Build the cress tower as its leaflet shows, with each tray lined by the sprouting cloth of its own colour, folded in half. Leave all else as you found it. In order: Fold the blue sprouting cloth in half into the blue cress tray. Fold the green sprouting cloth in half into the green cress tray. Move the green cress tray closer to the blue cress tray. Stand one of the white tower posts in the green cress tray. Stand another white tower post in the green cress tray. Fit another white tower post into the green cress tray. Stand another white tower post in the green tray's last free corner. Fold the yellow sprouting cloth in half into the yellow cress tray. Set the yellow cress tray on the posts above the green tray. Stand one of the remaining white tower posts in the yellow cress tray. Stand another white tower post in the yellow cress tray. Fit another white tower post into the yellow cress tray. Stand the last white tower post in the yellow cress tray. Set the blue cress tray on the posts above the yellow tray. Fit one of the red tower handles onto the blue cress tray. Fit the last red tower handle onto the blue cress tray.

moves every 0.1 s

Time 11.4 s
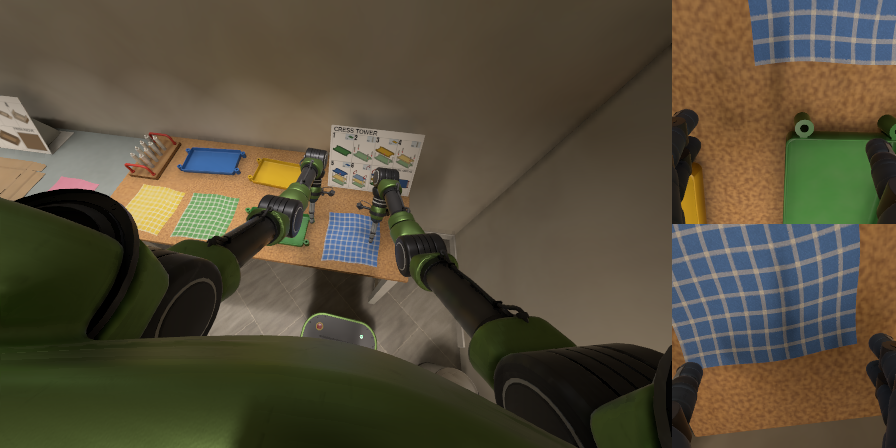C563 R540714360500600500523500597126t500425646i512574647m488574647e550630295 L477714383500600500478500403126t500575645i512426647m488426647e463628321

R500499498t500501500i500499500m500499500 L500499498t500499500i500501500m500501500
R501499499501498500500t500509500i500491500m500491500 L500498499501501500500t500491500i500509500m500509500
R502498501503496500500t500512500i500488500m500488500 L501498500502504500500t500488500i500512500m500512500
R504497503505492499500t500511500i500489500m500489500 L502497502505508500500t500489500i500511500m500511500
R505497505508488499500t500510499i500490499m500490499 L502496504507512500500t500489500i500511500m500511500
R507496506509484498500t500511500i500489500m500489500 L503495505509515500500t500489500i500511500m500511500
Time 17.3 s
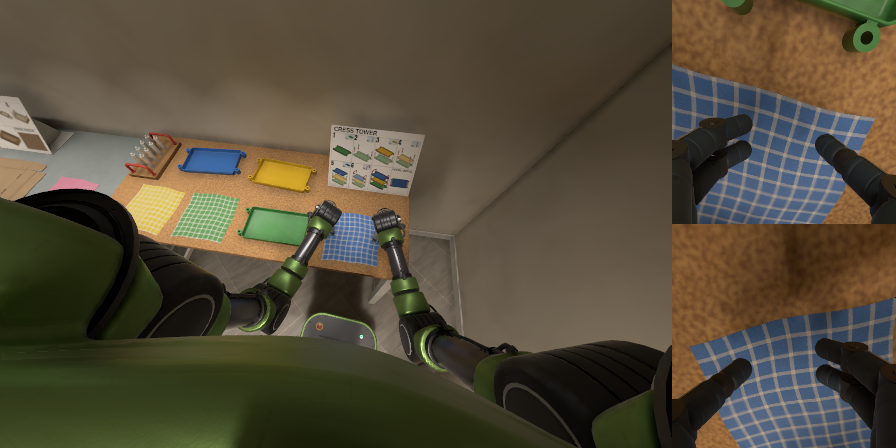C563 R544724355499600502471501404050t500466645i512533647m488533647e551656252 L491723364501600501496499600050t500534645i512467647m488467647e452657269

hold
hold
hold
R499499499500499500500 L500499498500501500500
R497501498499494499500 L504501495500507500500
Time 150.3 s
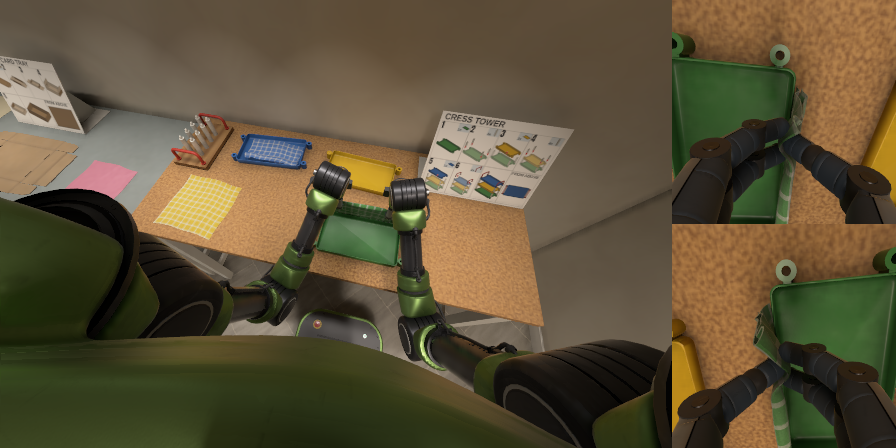C562 R548662345501600505476505403000t500493644i512505646m488504647e555652252 L503662356501600505522495597000t500508644i512496647m488496646e460652273

R498503489502500499500 L497504488
R498504489 L497504489502500499500
R498505489 L497505489
R497505489501500500500 L497505489
R497506489501501500500 L498505489501500500500
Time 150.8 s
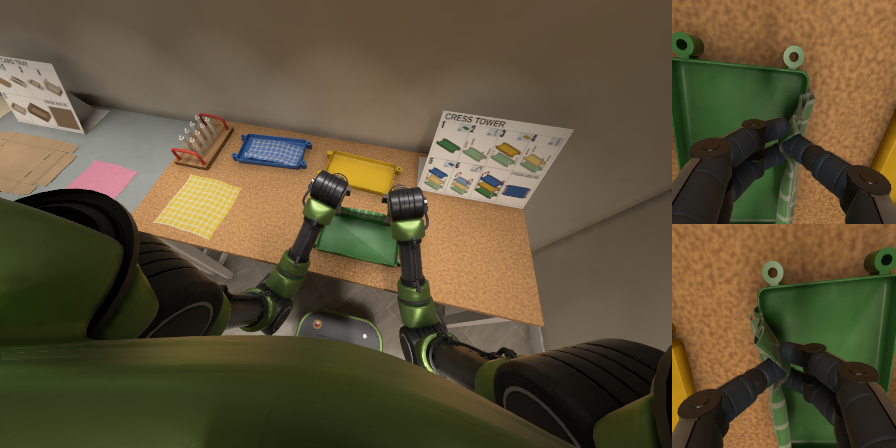C562 R547664341502600507476507403000t500493644i512505646m488504647e555653247 L502664352502600507522493597000t500508644i512496646m488496646e457653268

R497505489502501500500 L498506489502500500500
R498506489 L498506490
R498506490502500500500 L497506490
hold
R499502496
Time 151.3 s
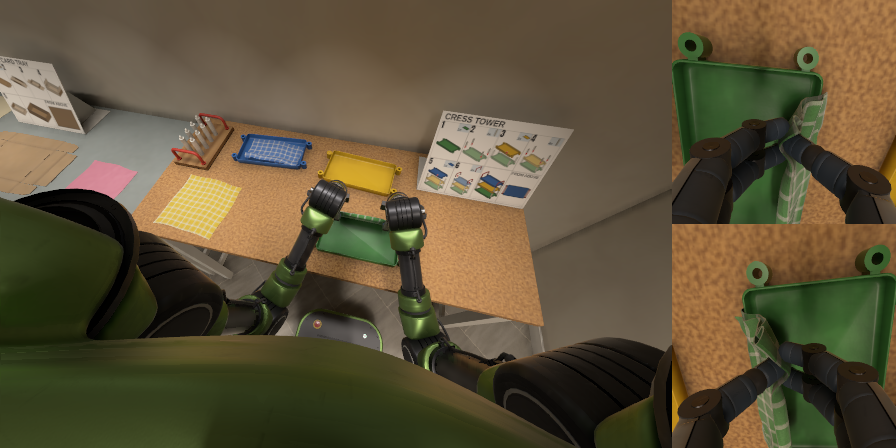C562 R544668337502600509476509403000t500493644i512505646m488504647e555655241 L500668348502600509521491597000t500508644i512496647m488496646e453656263

R500500498
L500500499
hold
hold
R499502496 L499502496501500500500
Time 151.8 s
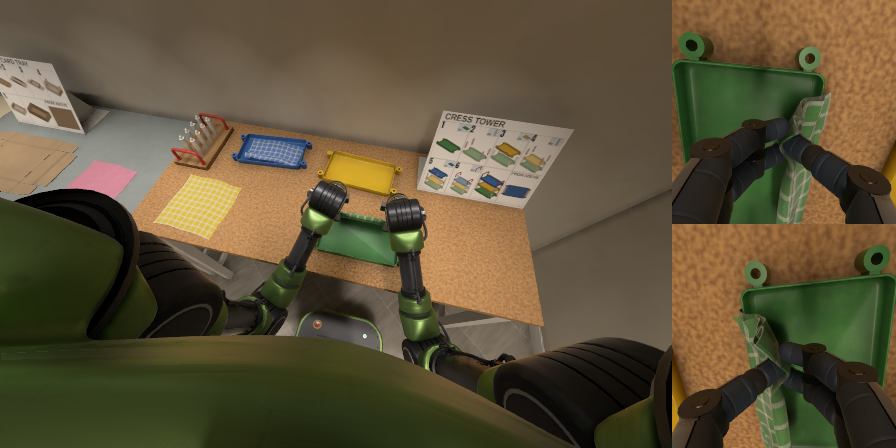C562 R546667337502600509476509403000t500493644i512505646m488504647e556653240 L501667348502600508522491597000t500508644i512496646m488496646e454654263

R498504493501500499500 L498504493
R498506491 L498506491502500499500
R498506490 L497506490
R498506491501500500500 L497507490
R498507491502500500500 L498507491501500500500
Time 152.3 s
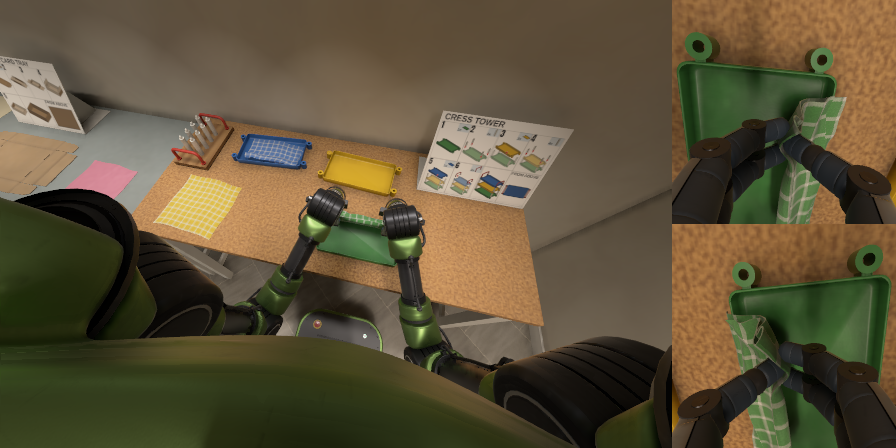C562 R543671334502599511477511403000t500493644i512505646m488504647e556656236 L499671344503599510521489597000t500508644i512496647m488496646e450656258

R498508491 L498507492501500500500
R498508491 L498507492502500500500
R498508491 L498507491
R498508491501500500500 L498508491
R498508492 L498508491501500500500
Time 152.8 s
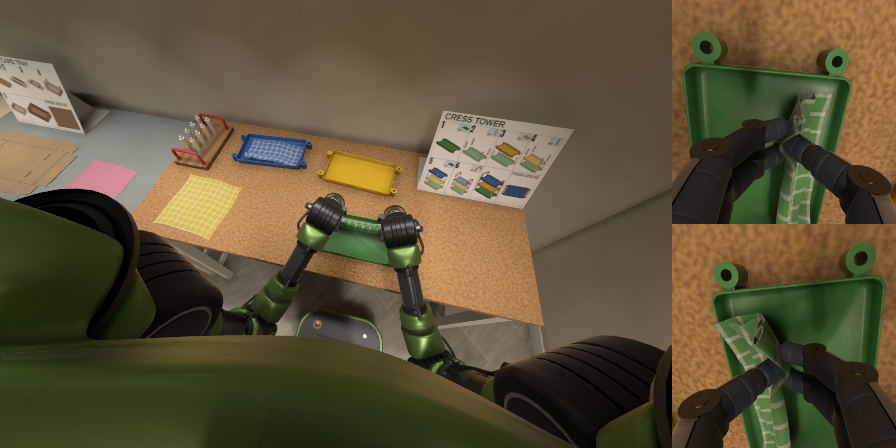C562 R543674331502599512477512404000t500493644i512505646m488504647e557656231 L498674341503599512521488597000t500508644i512496646m488496646e447656254

R499508492501500499500 L498509492
R499508492501500499500 L498509492501500499500
R499508492 L498509492
R498509492501500500500 L498508492501500500500
R498509492 L498508492501500500500
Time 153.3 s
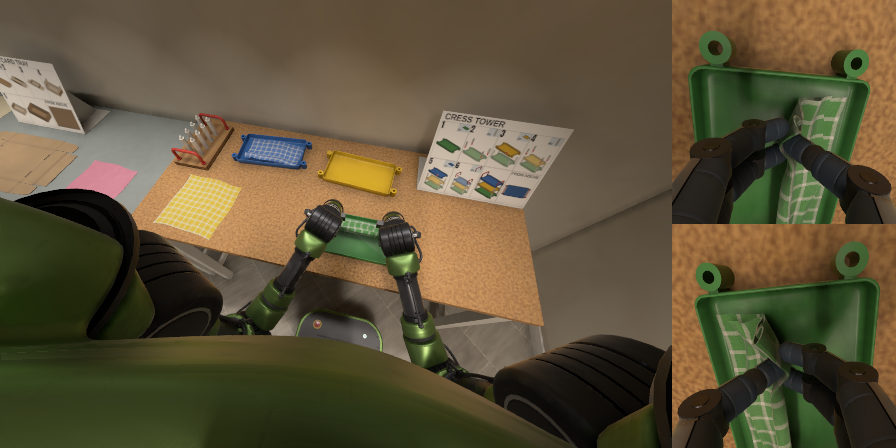C562 R542678328503599513477513404000t500493644i512505646m488504647e559655227 L498678339503599513521487597000t500508644i512496647m488496646e444655250

R498509492 L498508493
R499509493 L498509493
R499508493 L498509493
R499508493 L498508493
R498507493 L498507493
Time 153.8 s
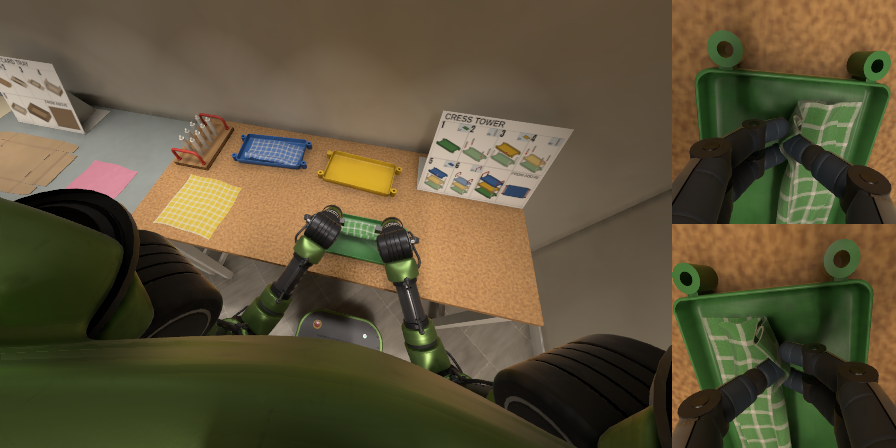C562 R542682326503599513477514404000t500493644i512505646m488504647e560655223 L497682336503599513521486597000t500508644i512496646m488496646e441655247

R498507493 L498507494
R498506494 L498506494
R499506495 L499506495
R499505496 L499505496
R500504496 L499504496
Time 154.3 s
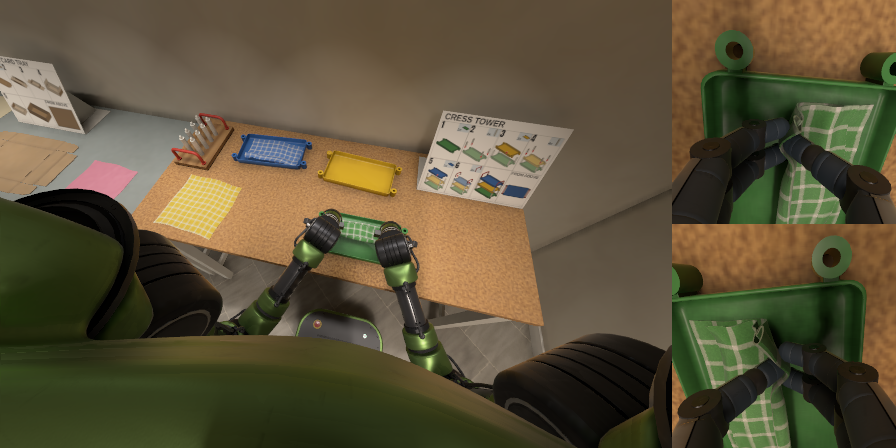C562 R541684324503599513477514404000t500493644i512505646m488504647e561655221 L497684334503599514521486597000t500508644i512496646m488496646e439654245

R500503497 L499503497
R500502497 L500502497
hold
L500501498
R500500499
